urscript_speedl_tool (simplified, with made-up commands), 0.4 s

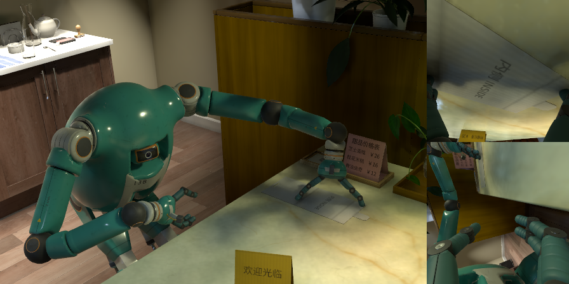R -130 900 1485, 66 34 67, -24 94 -25, 59, tips 0 -39 145, 12 37 146, -12 38 147. L 315 937 1511, -14 92 -37, 96 4 -28, 126, tips 0 103 125, 12 -102 129, -12 -102 129. Base. Camera 1687, -3 41 91, 100 7 0

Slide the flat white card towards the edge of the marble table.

right: speedl(in_tool([0.000, 0.000, 0.000, 0.00, 0.00, 0.00]), a=5)
right: rq_move(134)
right: set_thumb([0.000, 0.000, 0.000])
right: set_index([0.000, 0.000, 0.000])
right: set_middle([0.000, 0.000, 0.000])
left: speedl(in_tool([-0.026, -0.075, 0.017, 0.00, 0.00, 0.00]), a=5)
left: rq_move(0)
left: set_thumb([0.000, 0.000, 0.000])
left: set_index([0.000, 0.000, 0.000])
left: set_middle([0.000, 0.000, 0.000])
set_base([0.000, 0.000, 0.000])
